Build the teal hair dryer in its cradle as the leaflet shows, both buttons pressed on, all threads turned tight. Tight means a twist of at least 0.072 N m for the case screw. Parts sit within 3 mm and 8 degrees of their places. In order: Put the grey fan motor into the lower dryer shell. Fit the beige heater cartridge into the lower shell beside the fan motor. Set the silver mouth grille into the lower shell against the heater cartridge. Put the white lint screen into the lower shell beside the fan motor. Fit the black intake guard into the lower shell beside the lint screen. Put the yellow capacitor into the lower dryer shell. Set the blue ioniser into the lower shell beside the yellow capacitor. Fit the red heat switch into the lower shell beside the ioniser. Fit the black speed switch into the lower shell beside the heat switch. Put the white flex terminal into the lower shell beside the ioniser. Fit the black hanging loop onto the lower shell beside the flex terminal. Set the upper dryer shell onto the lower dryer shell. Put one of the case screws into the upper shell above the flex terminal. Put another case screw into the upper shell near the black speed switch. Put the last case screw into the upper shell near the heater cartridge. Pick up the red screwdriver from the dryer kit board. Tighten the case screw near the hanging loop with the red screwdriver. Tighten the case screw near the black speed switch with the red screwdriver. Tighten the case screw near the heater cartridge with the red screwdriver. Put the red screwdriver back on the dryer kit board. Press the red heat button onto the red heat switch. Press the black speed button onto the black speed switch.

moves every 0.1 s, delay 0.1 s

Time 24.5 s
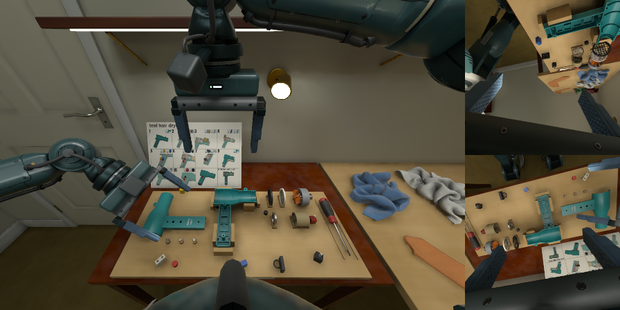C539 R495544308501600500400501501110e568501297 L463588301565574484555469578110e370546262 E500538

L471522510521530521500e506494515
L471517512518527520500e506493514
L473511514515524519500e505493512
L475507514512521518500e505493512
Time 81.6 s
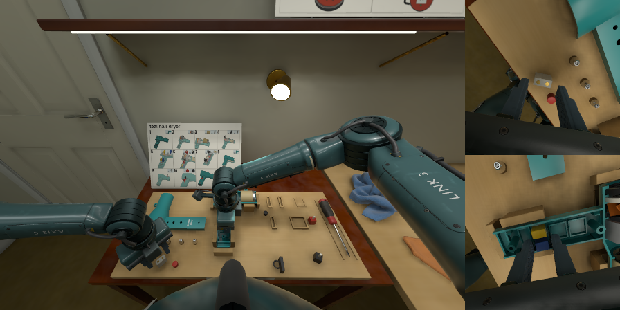C539 R496629315500600500501500600031e563541310 L446631293499600499570501572040e377552274 E500538

R500498500
R500493500
R503486500500502500500
R515482502500511500500
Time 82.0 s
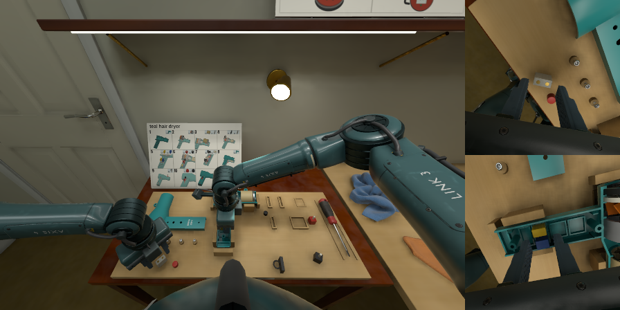C539 R496626315501600500502500600032e564539309 L446631293499600499570501572040e377552274 E500538

R528481504500520500500
R540488505499525500500
R548496506499527500500
R552499507500528500500
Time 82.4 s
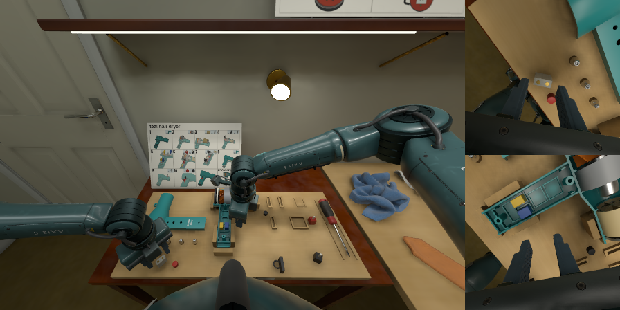C539 R513621317500600500537500593032e580535306 L446631293499600499570501572040e377552274 E500538

R553500506500528500500e543495482
R552501506500528500500e542494479
R552500507500528500500
R552500507499528499500
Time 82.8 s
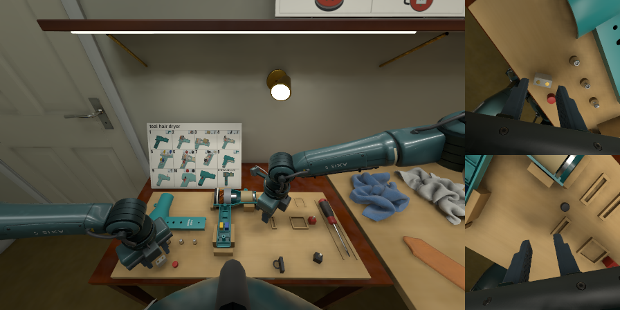C539 R533621319500600500569500573032e595533299 L446631293499600499570501572040e377552274 E500538

R552500506499528499500
R552500506500527499500
R552500506500527500500
R550502507500527500500e524501473
